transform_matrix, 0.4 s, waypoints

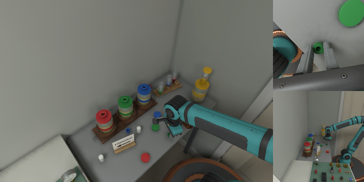R 361 -35 805, 0 0 -100, 87 -50 0, 22. Camera 194 389 1595, 46 -50 -73, -75 -67 -2
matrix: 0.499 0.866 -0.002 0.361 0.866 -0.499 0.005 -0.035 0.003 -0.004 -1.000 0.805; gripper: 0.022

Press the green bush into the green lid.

matrix: 0.634 0.774 -0.002 0.481 0.774 -0.634 0.007 -0.009 0.004 -0.005 -1.000 0.912; gripper: 0.000
